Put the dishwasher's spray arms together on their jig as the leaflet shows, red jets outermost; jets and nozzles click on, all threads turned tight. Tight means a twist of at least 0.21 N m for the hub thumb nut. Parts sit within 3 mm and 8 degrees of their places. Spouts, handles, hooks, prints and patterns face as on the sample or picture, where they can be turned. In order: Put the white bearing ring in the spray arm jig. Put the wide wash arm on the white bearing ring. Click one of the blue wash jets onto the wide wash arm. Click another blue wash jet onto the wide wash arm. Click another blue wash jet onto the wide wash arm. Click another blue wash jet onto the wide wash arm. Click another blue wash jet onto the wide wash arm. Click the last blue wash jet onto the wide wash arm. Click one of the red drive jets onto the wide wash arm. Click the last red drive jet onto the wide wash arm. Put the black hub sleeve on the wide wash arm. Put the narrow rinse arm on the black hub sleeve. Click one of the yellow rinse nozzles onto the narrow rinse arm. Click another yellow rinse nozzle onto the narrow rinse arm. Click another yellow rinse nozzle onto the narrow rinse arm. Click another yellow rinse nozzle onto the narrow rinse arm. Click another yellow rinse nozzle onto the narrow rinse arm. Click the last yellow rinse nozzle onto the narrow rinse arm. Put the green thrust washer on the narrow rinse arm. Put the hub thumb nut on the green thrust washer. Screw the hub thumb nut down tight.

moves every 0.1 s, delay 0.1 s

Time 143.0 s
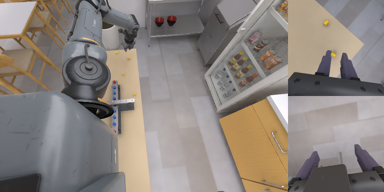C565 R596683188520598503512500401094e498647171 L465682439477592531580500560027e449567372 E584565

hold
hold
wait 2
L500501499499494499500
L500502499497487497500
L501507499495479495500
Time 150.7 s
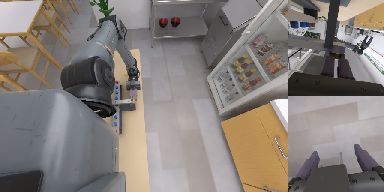C565 R594683186521598502509500400094e496647171 L483678323507502400600499507014e463588371 E585565

L499505498
L500501499503500501513
L500500499
hold
hold
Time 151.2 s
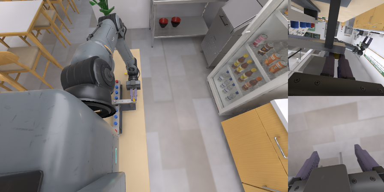C565 R594683185521598502509500400094e496647172 L483677323507504400600500507027e463586372 E585565

L500500500501500500500
hold
L500499501
L500490501
L500483502502500500507
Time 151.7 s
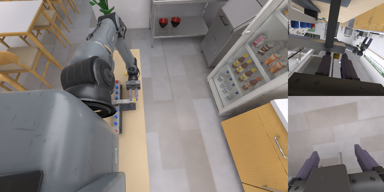C565 R594683185521598502509500400094e496647172 L483675323507505400600500507027e463584372 E585565

L498490509509500500500
L494500517517498501500
L491508525524493503500
L491512532529487505500
L492512535529483506500e474458497
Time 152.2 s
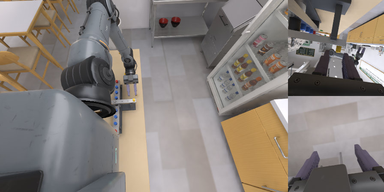C565 R594683185520598502509500400094e496647172 L480676334515540410599501517034e455565374 E585565

L492512536528480507500
L492513535526478509500
L490512536524476511500
L490512537522475512500
L489512537520475514500
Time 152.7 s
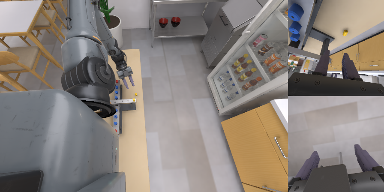C565 R594683185520598502509500400094e496647172 L475682354534580450582501557034e444550370 E585565

L488511537518474516500
L486511537515473516500
L485511537512471516500
L485512537510470515500e497503500
L486512537506469513500e497508501
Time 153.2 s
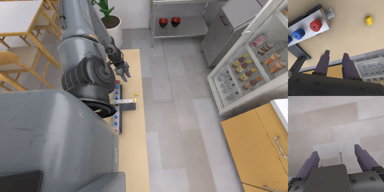C565 R594683185521598502509500400094e496647171 L467689375522597490541500591034e441547369 E585565

L485513536503468510500
L485514536501467506500
L487515535501468502500
L490516528501474501500
L494515518500482500500
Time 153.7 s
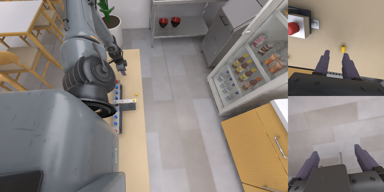C565 R594683185520598502509500400094e496647171 L460697393514599502484500599034e443555371 E585565

L497509509500490500500
hold
hold
hold
hold
L500508500
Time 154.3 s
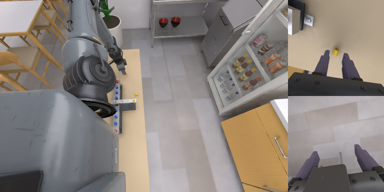C565 R594683185521598502509500400094e496647171 L459699396514599503475500597034e444557372 E585565

L500516500
L500519500
L500517500500501500466
L500510500
hold
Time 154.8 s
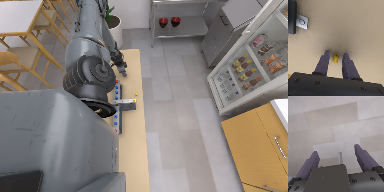C565 R594683185521598502509500400094e496647171 L459707395514599503476500597034e450565373 E585565

hold
L500500500
hold
hold
hold
L500498499500499500500
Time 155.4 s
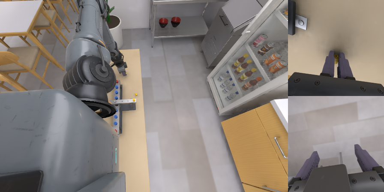C565 R594683185521598502509500400094e496647171 L459707396514599503476500597014e450565373 E585565

L501487494500496500500e493486498
L501475487499493502500
L499469475497486508500
L500470463493481514500
L500473457490480519500
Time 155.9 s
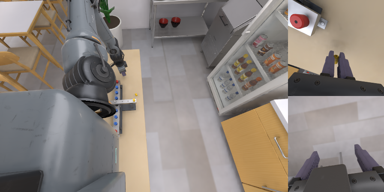C565 R594683185520598502509500400094e496647171 L459695385502600500457501590014e442553371 E585565

L500477456487479521500
L499480456484479522500
L499481456482480522500
L500482455480481521500
L501483455478481520500
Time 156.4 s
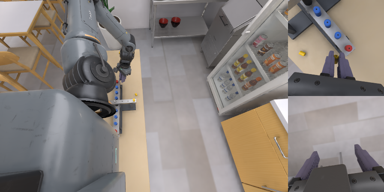C565 R594683185521598502509500400094e496647171 L459684361470589466426501567014e447555372 E585565

L503484455476480518500
L504485456475481516500
L504486457474482515500
L505486457473482513500
L506487458472483511500
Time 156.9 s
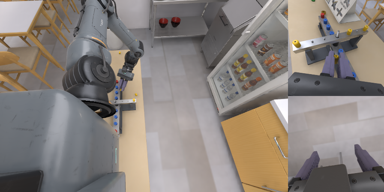C565 R594683185521598502509500400094e496647171 L461675337468551420407500537014e457568374 E585565

L506489461472484509500
L505495469477488506500
L504501478483493504500
L502502488491497502500
hold
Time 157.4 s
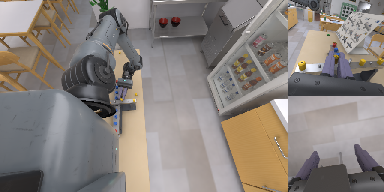C565 R594683185521598502509500400094e496647171 L464673322481514403402500519014e466584372 E585565

hold
hold
hold
L500504500
L500507501
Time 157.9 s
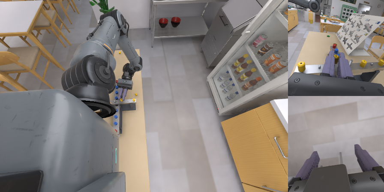C565 R594683185521598502509500400094e496647171 L463673322481514403402500519014e467584372 E585565

L500507501
L500506501
L500505500
L500503500
L500503500
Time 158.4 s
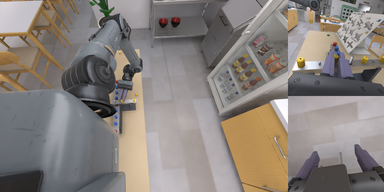C565 R594683185521598502509500400094e496647171 L463676322481514403402500519014e468587371 E585565

hold
hold
L499506500
L499510499
L498512499
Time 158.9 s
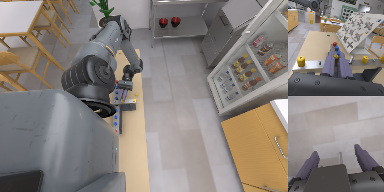C565 R594683186521598502509500400094e496647171 L464677322482513402402500518014e469589371 E585565

L498513499
L498511498502501499500
hold
hold
hold
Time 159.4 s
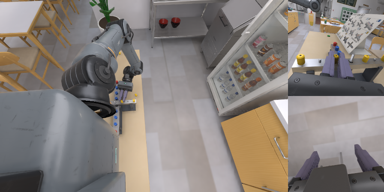C565 R594684186521598502509500400094e496648171 L463678322482511402402500518014e471591370 E585565

L499505499
L499501500503501499513
L499500500
hold
hold
hold
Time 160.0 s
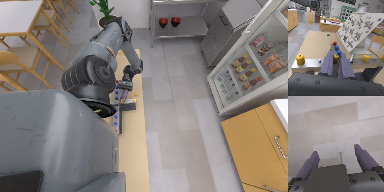C565 R594683185521598502509500400094e496647171 L463678322481513403402500519027e469589371 E585565

hold
L500499500
L500490500501500500500
L500481501503500499507
L501485504511500498500
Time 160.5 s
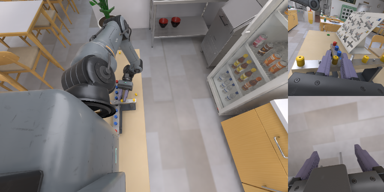C565 R594683185521598502509500400094e496647171 L463675322481515403402500519027e466583373 E585565

L503495506521500496500
L505502508529500494500e465444501
L507505510533501493500
L508507511533503492500
L506507512532507492500
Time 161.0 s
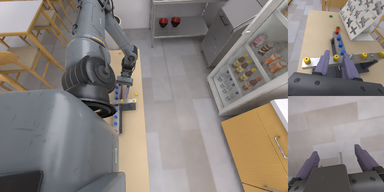C565 R594683185520598502509500400094e496647172 L466673326483560421402500521034e448556372 E585565

L506508513531511491500
L506507514530515490500
L507507515528518489500
L507507515525521488500
L508506514522523487500
